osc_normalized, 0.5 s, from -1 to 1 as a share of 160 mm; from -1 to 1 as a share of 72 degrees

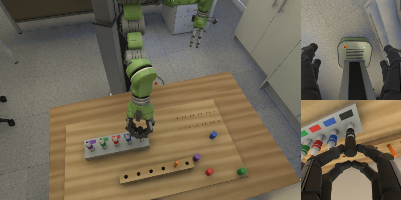R 250 -659 155, 6 -36 -93, 99 14 1, 18, tips 18 -17 147, 18 17 147, -18 8 143, -18 -6 143. L 384 59 79, 0 0 -100, 0 -100 0, 126, tips 18 74 147, 18 -74 147, -18 -74 147, -18 74 147. Base. Camera 354 -933 831, -13 53 -84, 96 26 2

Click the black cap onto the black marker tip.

[0.004, 0.002, -0.030, 0.000, 0.000, 0.000, 0.64, 0.000, -0.086, 0.026, 0.000, 0.107, 0.039, 0.000, 0.032, 0.008, 0.000, -0.033, 0.008, 0.000, 0.000, 0.000, 0.000, 0.000, 0.000, -1.00, 0.000, 0.000, 0.000, 0.000, 0.000, 0.000, 0.000, 0.000, 0.000, 0.000, 0.000, 0.000, 0.000, 0.000, 0.000]
